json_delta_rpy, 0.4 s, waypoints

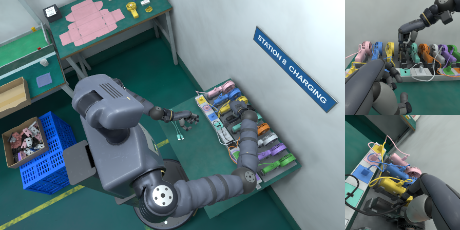R 586 68 102, 13 9 -99, 14 98 11, 0, tips 14 38 124, 17 54 126, 6 45 63, -10 42 56, -22 41 51. L 354 104 106, 26 -67 -70, -97 -19 -17, 11, tips 17 -28 107, 17 -66 108, 6 -43 74, -10 -40 66, -22 -39 59. Base. Camera 164 -349 1224, 9 46 -88, 89 -44 -14

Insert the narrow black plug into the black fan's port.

{"right": {"position": {"x": 1.7, "y": 0.7, "z": -3.1}, "rotation": {"roll": 0.6, "pitch": 1.0, "yaw": -0.5}, "grip": 0.01, "thumb": {"thumb_x": 1.6, "thumb_y": 12.1, "thumb_z": -4.0}, "index": {"index_x": 1.5, "index_y": -14.1, "index_z": -5.2}, "middle": {"middle_x": 0.0, "middle_y": 0.0, "middle_z": -0.1}, "ring": {"ring_x": -0.5, "ring_y": -0.5, "ring_z": 0.5}, "little": {"little_x": 0.7, "little_y": -0.9, "little_z": 0.7}}, "left": {"position": {"x": -0.3, "y": 0.2, "z": 0.5}, "thumb": {"thumb_x": 0.0, "thumb_y": -0.1, "thumb_z": 0.0}, "index": {"index_x": 0.0, "index_y": 0.2, "index_z": -0.1}, "middle": {"middle_x": 0.0, "middle_y": -0.3, "middle_z": -0.5}, "ring": {"ring_x": 0.0, "ring_y": 0.0, "ring_z": 0.2}, "little": {"little_x": 0.2, "little_y": 0.0, "little_z": 0.0}}}
